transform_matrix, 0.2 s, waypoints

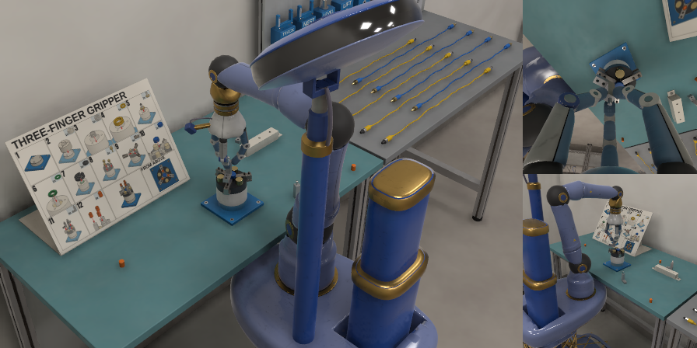R 315 15 163, 0 -1 -100, 52 -85 1, 11, tips 0 -13 146, 12 7 146, -13 7 146. Base. Camera -679 967 1170, 54 -58 -61, -73 -68 1
matrix: 0.854 0.520 -0.002 0.315 0.520 -0.854 -0.011 0.015 -0.008 0.008 -1.000 0.163; gripper: 0.011; thumb: 0.000 -0.013 0.146; index: 0.012 0.007 0.146; middle: -0.013 0.007 0.146
base: 0.000 0.000 0.000

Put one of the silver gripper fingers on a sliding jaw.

matrix: 0.854 0.521 -0.002 0.315 0.521 -0.853 -0.012 0.015 -0.008 0.009 -1.000 0.144; gripper: 0.000; thumb: 0.000 -0.005 0.143; index: 0.001 0.000 0.140; middle: -0.001 0.002 0.140
